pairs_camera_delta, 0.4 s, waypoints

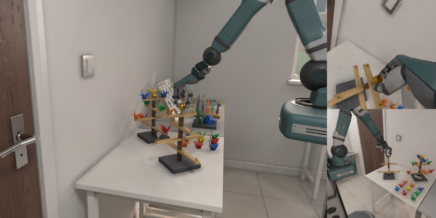R 78 -18 1067, -3 98 21, -90 -12 42, 12, tips 16 27 124, 16 64 125, 6 45 63. Base. Camera 506, 3 -97 -23

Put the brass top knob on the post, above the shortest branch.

position x=+0 y=+13 z=+4 rotation rx=-3.0 ry=+3.5 rz=-0.5 grip=-12 thumb thumb_x=+1 thumb_y=+10 thumb_z=-3 index index_x=+1 index_y=-9 index_z=-2 middle middle_x=+0 middle_y=+0 middle_z=+0 | base forward=+0 left=+0 turn_left=+0.0
